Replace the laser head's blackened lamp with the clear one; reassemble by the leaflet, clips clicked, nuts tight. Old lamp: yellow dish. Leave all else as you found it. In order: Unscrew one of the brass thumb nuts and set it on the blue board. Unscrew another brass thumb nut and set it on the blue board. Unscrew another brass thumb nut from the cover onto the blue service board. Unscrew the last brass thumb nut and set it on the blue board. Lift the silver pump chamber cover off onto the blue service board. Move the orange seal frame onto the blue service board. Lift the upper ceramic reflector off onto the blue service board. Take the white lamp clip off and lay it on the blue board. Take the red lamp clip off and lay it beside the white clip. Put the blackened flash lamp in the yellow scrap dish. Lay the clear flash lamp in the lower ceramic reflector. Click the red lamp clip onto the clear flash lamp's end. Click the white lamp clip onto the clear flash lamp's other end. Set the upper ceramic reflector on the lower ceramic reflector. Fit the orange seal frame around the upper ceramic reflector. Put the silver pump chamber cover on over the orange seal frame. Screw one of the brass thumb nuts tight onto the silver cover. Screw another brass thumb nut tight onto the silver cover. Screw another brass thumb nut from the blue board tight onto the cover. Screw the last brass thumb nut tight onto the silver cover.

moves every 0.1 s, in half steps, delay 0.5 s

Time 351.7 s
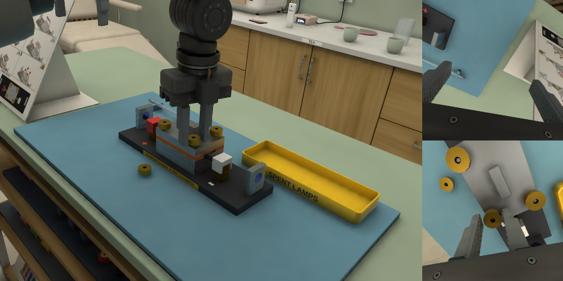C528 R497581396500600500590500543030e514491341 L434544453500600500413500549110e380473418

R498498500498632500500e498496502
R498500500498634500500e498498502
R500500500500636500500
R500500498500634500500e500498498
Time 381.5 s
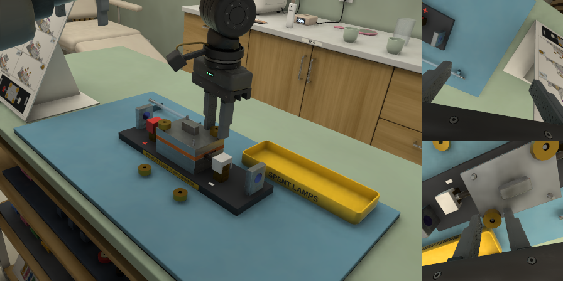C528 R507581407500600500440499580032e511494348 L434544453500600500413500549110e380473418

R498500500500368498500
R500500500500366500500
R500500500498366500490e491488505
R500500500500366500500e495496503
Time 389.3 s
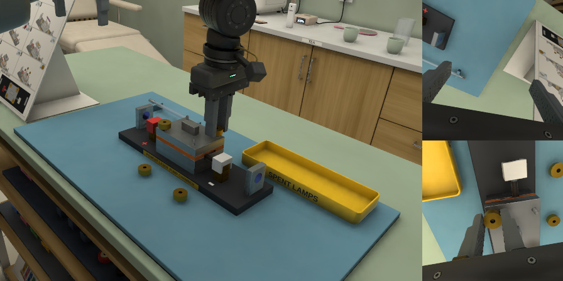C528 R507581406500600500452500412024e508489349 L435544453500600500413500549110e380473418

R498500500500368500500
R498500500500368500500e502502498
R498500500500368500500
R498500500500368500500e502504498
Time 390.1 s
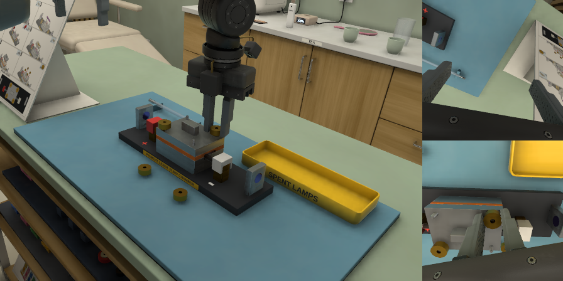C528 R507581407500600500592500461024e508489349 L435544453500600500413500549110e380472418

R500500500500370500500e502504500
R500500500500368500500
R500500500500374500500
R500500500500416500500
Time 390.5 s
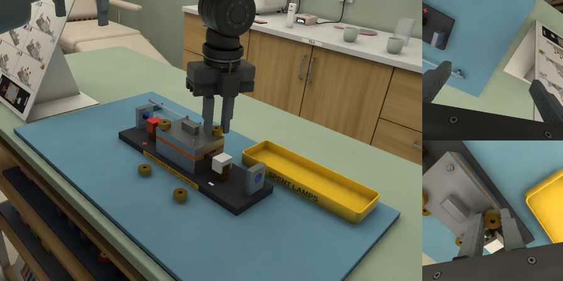C528 R507581407500600500588500547024e508489349 L435544453500600500413500549110e380473418

R500500500500462500500
hold
hold
hold
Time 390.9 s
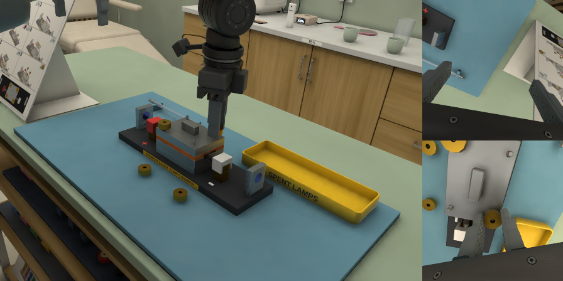C528 R507581407500600500520500598024e508488349 L435544453500600500413500549110e380472418

R500500500500504500510
R500500500500512500506
R500500500500550500500
R500500500500594500500
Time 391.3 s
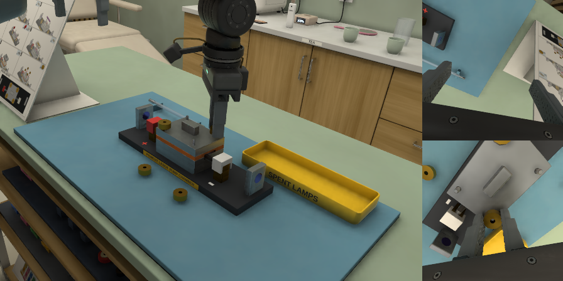C528 R507581407500600500482500598024e507486349 L434544453500600500413500549110e380472418

R500500498500624500500
R500500498500630500500
R500500500500632500500
R500500500500634500500
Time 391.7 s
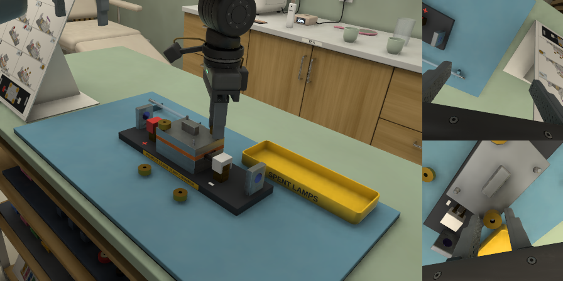C528 R507581407500600500494500600032e508487349 L434544453500600500413500549110e380472418

R500500500500634500500e502508500
R500498500500634500500e497500504
R498498500500632500500e498494500
R498498500500632500500e497498504
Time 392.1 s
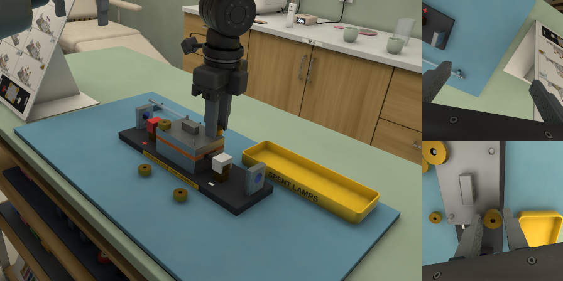C528 R507581406500600500562500578030e510491348 L435544453500600500413500549110e380472418

R500500500500634500500e500500500
R500500500500634500500e500500500
R500500500500632500500e500502500
R500500500500634500500e498498502
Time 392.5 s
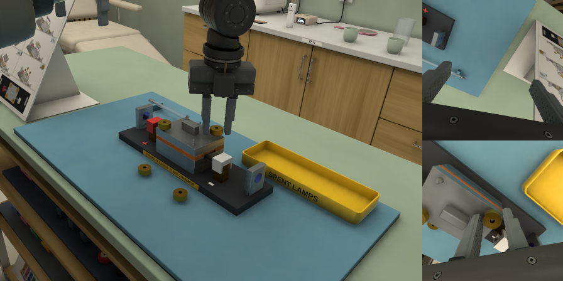C528 R507581407500600500599500490030e511494348 L434544453500600500413500549110e380473418

R500500500500632500500e500500500
R500498500500632500500e498494502
R498500498500634500500
R498500500500634500500e500502500
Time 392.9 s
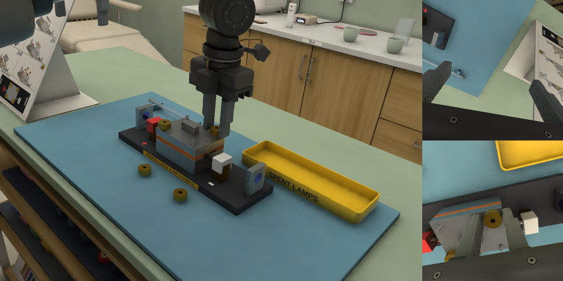C528 R507581407500600500554500416030e511493348 L435544453500600500413500549110e380473418

R500500500500634500500e500500500
R500498500500634500500e498496502
R500500500500634500500e498494500
R500500500500632500500
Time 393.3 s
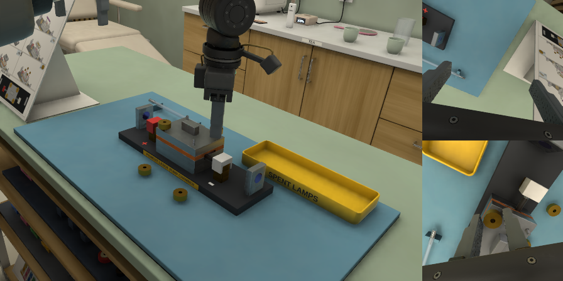C528 R507581407500600500480500402030e510493348 L434544453500600500413500549110e380472418

R500500500500632500500e500500500
R498500500500634502500e502504498
R500500498500634500500
R500498500500626500500e507514495
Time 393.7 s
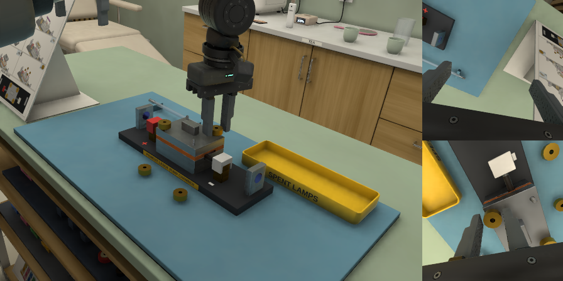C528 R507581407500600500411500454030e511493348 L434544453500600500413500549110e380472418

R500500500500584500500
R500500500
R500500498500506500500
hold
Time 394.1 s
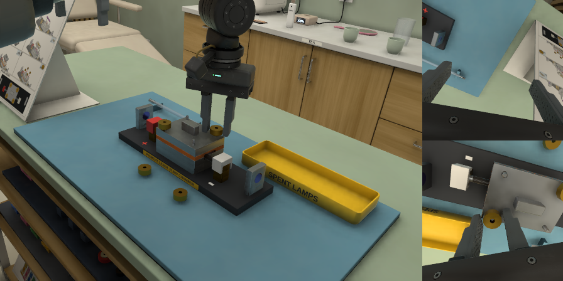C528 R507581407500600500413500550030e511494348 L434544453500600500413500549110e380473418

hold
R498500502500498500488
R498500502500488500500
R498500500500448500500e496486499
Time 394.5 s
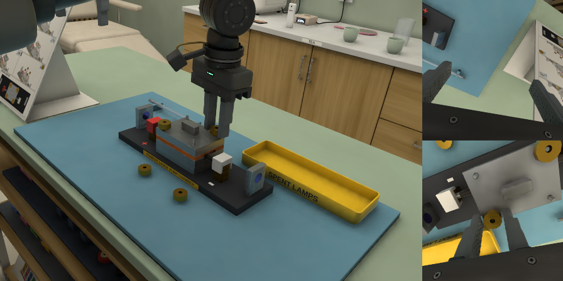C528 R507581407500600500438500578030e511496348 L435544453500600500413500549110e380473418

R500498500500406500500
R500498500500378500500
R500498500500370500500e489474502
R500498500500368500500
R500498500500368500490
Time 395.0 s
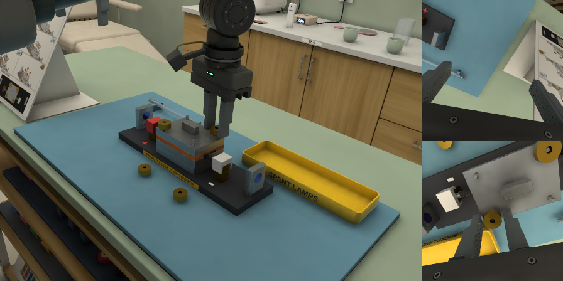C528 R507581406500600500433500574024e511495348 L435544453500600500413500549110e380473418

R500498500500366500500e493488503
R500498500500366500500e500500500
R498498500500368500500
R498498500500368500500e500500500
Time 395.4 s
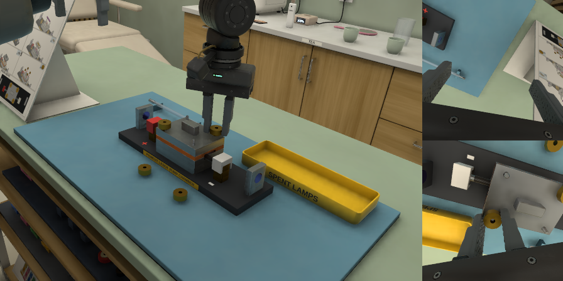C528 R507581406500600500401500515024e510492348 L434544453500600500413500549110e380473418

R498498500500368500500e500502502
R498498500500368500500e502504500
R498498500500366500500e500502502
R498498500500366500500e500500500
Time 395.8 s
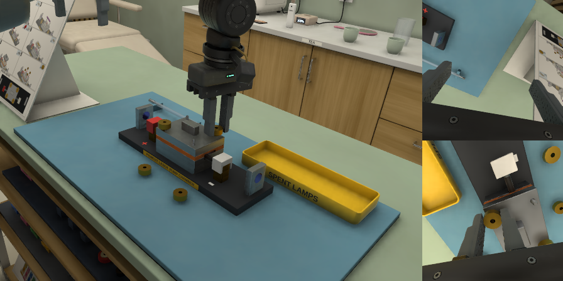C528 R507581406500600500434500425024e508489348 L435544453500600500413500549110e380473418

R498498500500366500500
R498498500500366500500e500500500
R498498500500366500500
R498498500500368500500e502504498
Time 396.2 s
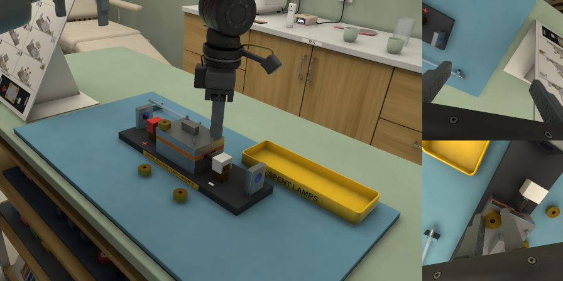C528 R507581407500600500505500400024e509489348 L435544453500600500413500549110e380473418

R498498500500368500500e502502498
R500498500500366500500
R500498500500366500500e500498498
R500498500500368500500e503502496
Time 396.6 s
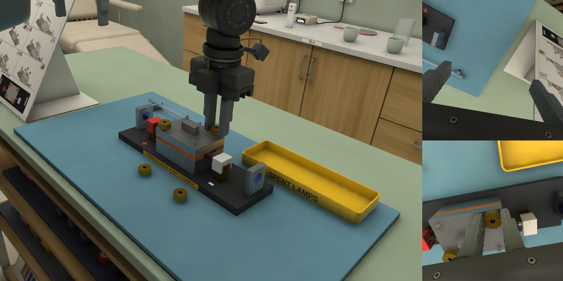C528 R507581407500600500587500451024e508489349 L435544453500600500413500549110e380473418

R500498500500368500500e504508499
R500498500500366500500
R500498500500366500500
R500498500500374500500
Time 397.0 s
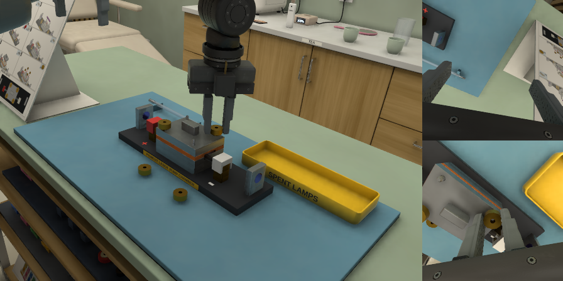C528 R507581407500600500596500526024e508489349 L435544453500600500413500549110e380472418

R500498500500416500500
R500500500500462500500
hold
hold
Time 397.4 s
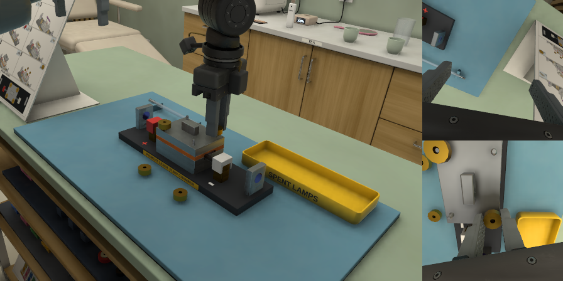C528 R507581407500600500530500595024e508488349 L435544453500600500413500549110e380473418

hold
R500500500500504500510
R500500500500512500506
R500500500500552500500
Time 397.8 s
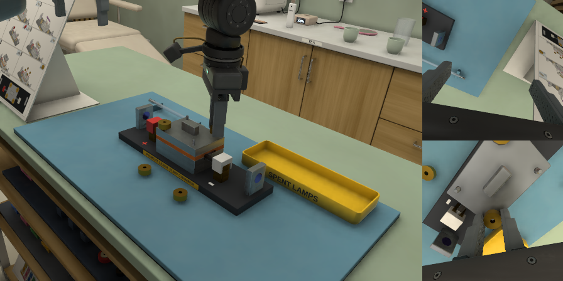C528 R507581407500600500482500598024e507486349 L434544453500600500413500549110e380473418

R500500500500594500500
R500500500500622500500
R500500500500630500500
R500498500500634500500
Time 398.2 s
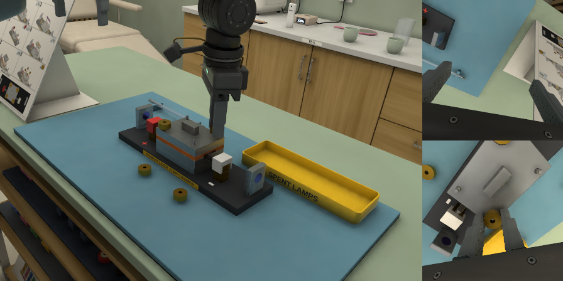C528 R507581407500600500484500599025e507486349 L434544453500600500413500549110e380473418

R498500500500632500500
R498500500500632500500e504512501
R500500498500632500500e502504500
R500498500500634500500e500498500
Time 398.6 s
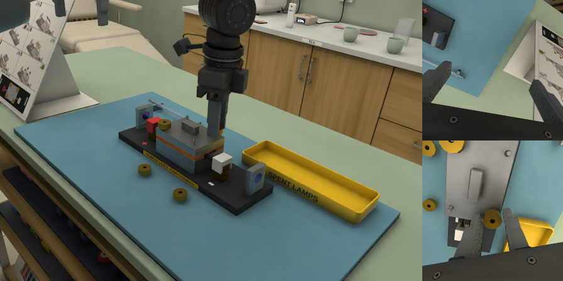C528 R507581407500600500543500590030e508489349 L434544453500600500413500549110e380473418

R498500500500634500500e500502500
R500500500500632500500e498498502
R500500500500632500500e500500500
R500498500500634500500e497496504
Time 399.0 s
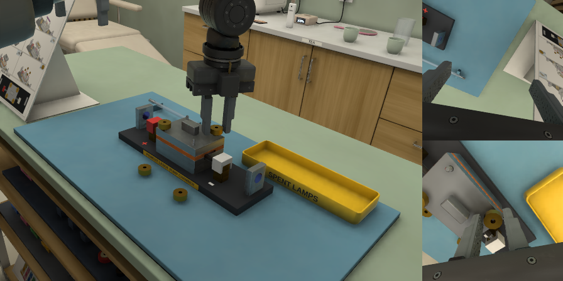C528 R507581407500600500597500523030e511494348 L435544453500600500413500549110e380473418

R498500498500632500500
R500498500500632500500e500500500
R500500500500634500500e500500500
R500500500498632500500e495494503
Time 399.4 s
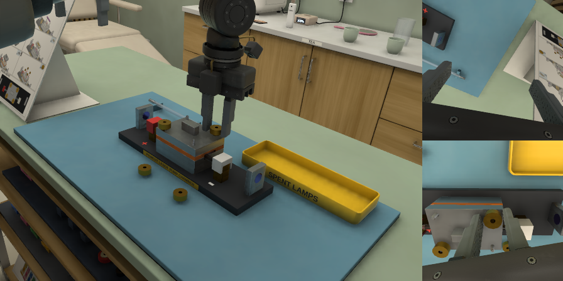C528 R507581407500600500579500439030e510493348 L434544453500600500413500549110e380473418

R498500500500634500500e498496502
R500500500500634500500e500500500
R500498500500634500500e500500500
R500500498500632500500e502504498
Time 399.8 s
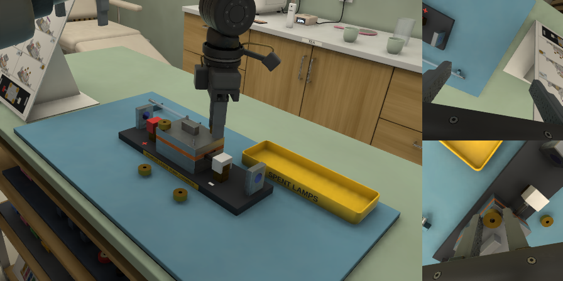C528 R507581407500600500492500400030e511493348 L435544453500600500413500549110e380473418

R500500500500632500500e500498498
R500500500500632500500
R498498500500634500500e500498498
R498500500500632500500
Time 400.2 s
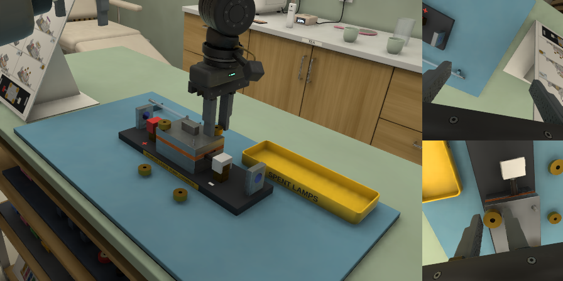C528 R507581407500600500417500444030e510493348 L434544453500600500413500549110e380473418

R500500500500624500500e502508500
R500500500500584502500
hold
R500500498500508500500
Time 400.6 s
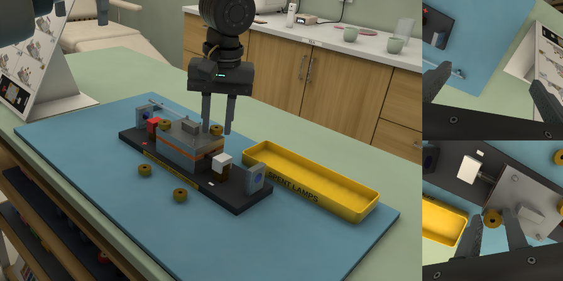C528 R507581407500600500404500529030e511494348 L434544453500600500413500549110e380473418

hold
hold
hold
R500500500500496500488
